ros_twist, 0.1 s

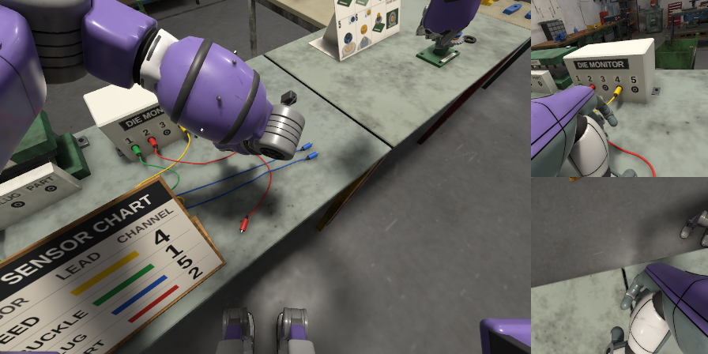R 598 -316 321, 80 -31 -51, -57 -13 -82, 16, tips 17 25 106, 17 68 108, 6 43 74, -10 40 66. L 496 71 84, 41 -2 -91, -26 -96 -10, 42, tips 14 -8 119, 15 -86 119, 6 -44 74, -10 -40 66. Base. Head 0 59. Camera 150 0 489, 51 0 -86, 0 -100 0

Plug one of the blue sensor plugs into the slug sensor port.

right_twist: {linear: {x: 0.000, y: 0.000, z: 0.000}, angular: {x: 0.00, y: 0.00, z: 0.00}}
right_gripper: {position: 0.016}
right_thumb: {thumb_x: 0.000, thumb_y: 0.000, thumb_z: 0.000}
right_index: {index_x: 0.000, index_y: 0.000, index_z: 0.000}
right_middle: {middle_x: 0.000, middle_y: 0.000, middle_z: 0.000}
right_ring: {ring_x: 0.000, ring_y: 0.000, ring_z: 0.000}
left_twist: {linear: {x: -0.013, y: -0.167, z: 0.008}, angular: {x: -0.10, y: 0.00, z: -0.71}}
left_gripper: {position: 0.042}
left_thumb: {thumb_x: 0.000, thumb_y: 0.000, thumb_z: 0.000}
left_index: {index_x: 0.000, index_y: 0.000, index_z: 0.000}
left_middle: {middle_x: 0.000, middle_y: 0.000, middle_z: 0.000}
left_ring: {ring_x: 0.000, ring_y: 0.000, ring_z: 0.000}
cmd_vel: {linear: {x: 0.000, y: 0.000}, angular: {z: 0.00}}
head: {pan: 0.00, tilt: 0.00}
